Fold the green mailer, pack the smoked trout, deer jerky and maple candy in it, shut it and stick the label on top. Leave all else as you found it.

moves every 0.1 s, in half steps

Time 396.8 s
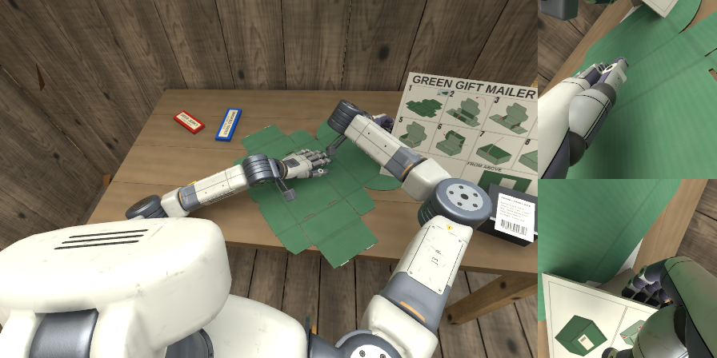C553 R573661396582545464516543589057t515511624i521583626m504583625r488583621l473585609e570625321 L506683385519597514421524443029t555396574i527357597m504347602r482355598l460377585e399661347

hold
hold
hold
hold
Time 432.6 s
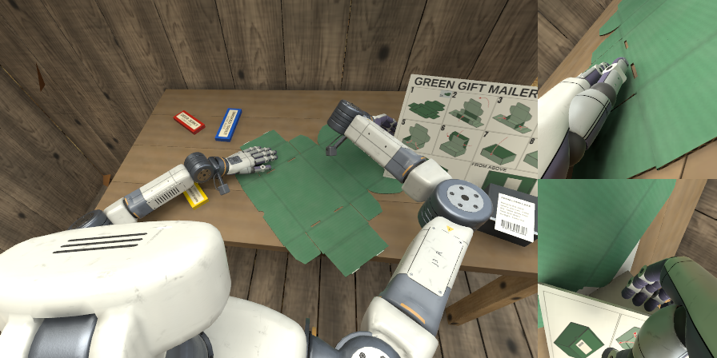C553 R573661395582545464516542589057t515511624i521583626m504583625r488583621l473585609e570626321 L463695403525595517420530449030t555396574i527356597m505346602r483355597l460377585e364659336

Li499500500m498521518
Li499502501
hold
Lm498520518
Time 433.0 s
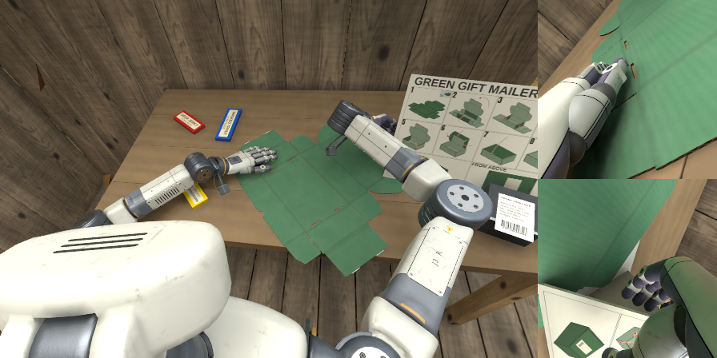C553 R573661396582545464516542589057t515511624i521583626m504583625r488583621l473585609e570626321 L463695403525595517420531449029t555396574i526357596m504346602r483355597l460377585e364659336

Li500502502m498520517
Li500501502
Lm498520517
Lm498521518
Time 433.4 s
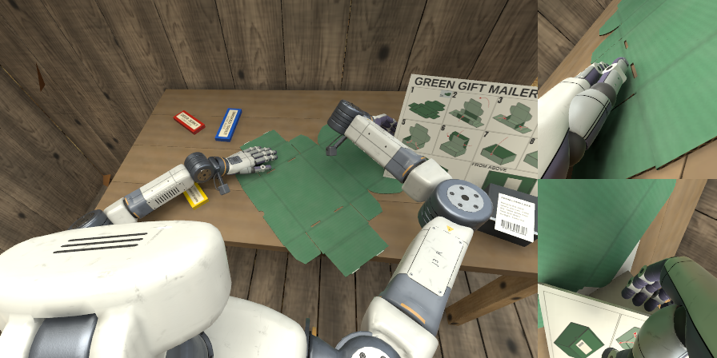C553 R573661396582545464516542589057t515511624i521583626m504583625r488583621l473585609e570626321 L463695403525595517420530449030t555396574i526357596m504346602r483355597l460377585e364659336

hold
Li501501501
hold
hold
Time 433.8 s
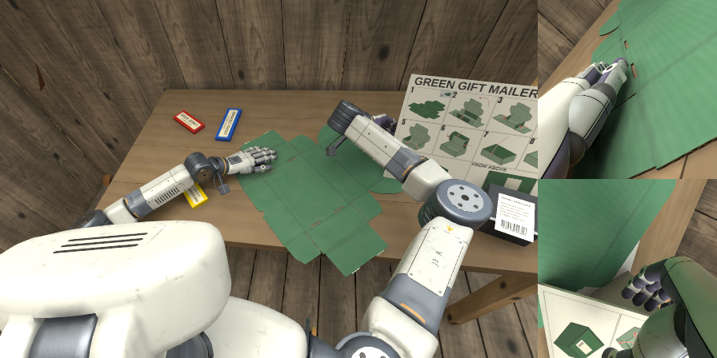C553 R573661396582545464516542589057t515511624i521583626m504583625r488583621l473585609e570626321 L463695403525595517420530449030t555396574i527356596m504346602r483355597l460377585e364659336

Li500501502
hold
hold
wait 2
Li500502502
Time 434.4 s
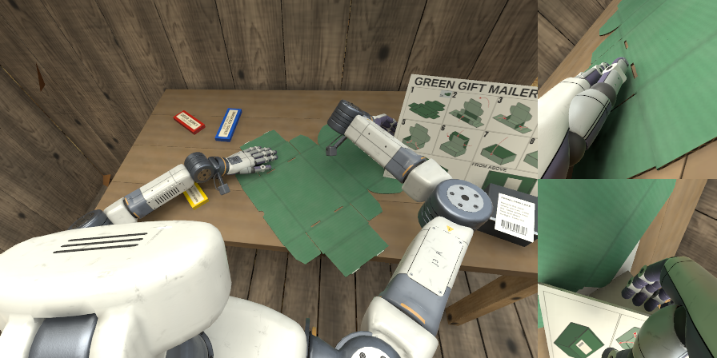C553 R573661396582545464516542589057t515511624i521583626m504583625r488583621l473585609e570626321 L463695403525595517420530449030t555396574i527356597m504346602r483355597l460377585e364659336

hold
hold
Li500501501
hold
Li499501501
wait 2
Lm498522518
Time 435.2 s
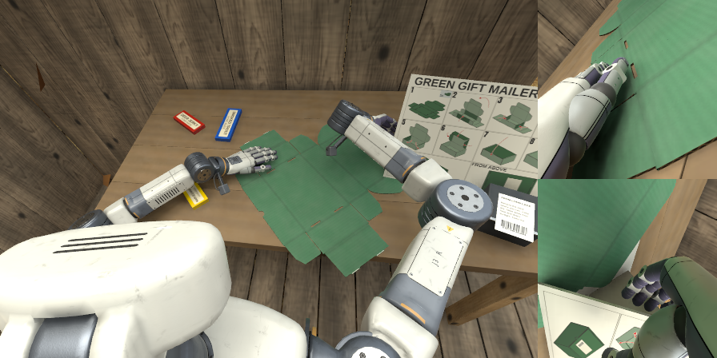C553 R573661395582545464516542589057t515511624i521583626m504583625r488583621l473585609e570626321 L463695403525595517420530449030t555396574i526356596m504346602r483355597l460377585e364659336

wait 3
Li500501501
hold
Li501501501
hold
Lm499521517
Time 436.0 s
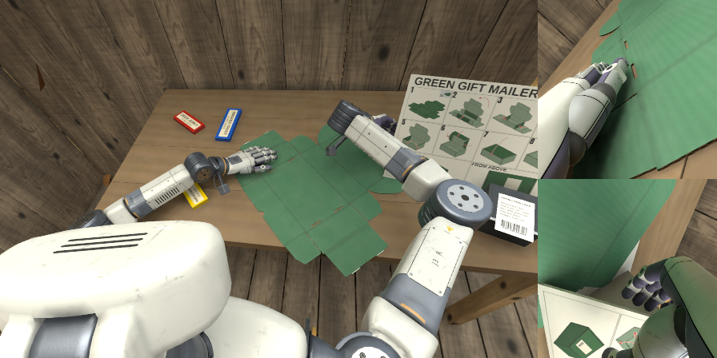C553 R573661396582545464516542589057t515511624i521583626m504583625r488583621l473585609e570626321 L463695403525595517420530449029t555396574i527357597m504347602r483355597l460377585e364659336

hold
Lm499521518
Lm498522518
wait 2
Lm498522519
Li499501501
hold
Lm498521519
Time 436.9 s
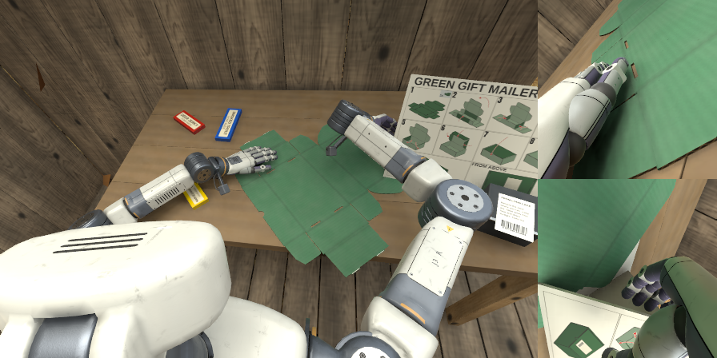C553 R573661395582545464516542589057t515511624i521583626m504583625r488583621l473585609e570626321 L463695403525595517420530449029t555396574i527357596m505347602r483355597l460377585e364659336

Li500501502
hold
Lm498520518
Li501500500
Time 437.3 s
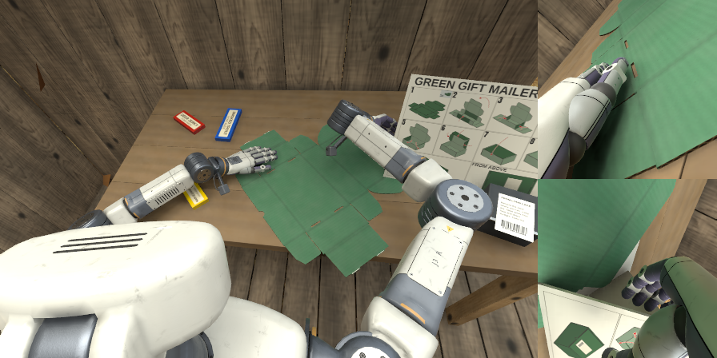C553 R573661395582545464516542589057t515511624i521583626m504583625r488583621l473585609e570626321 L463695403525595517420530449030t555396574i527356597m505346602r483355597l460377585e364659336

Li501500500
Lm498520517
hold
Li499502502
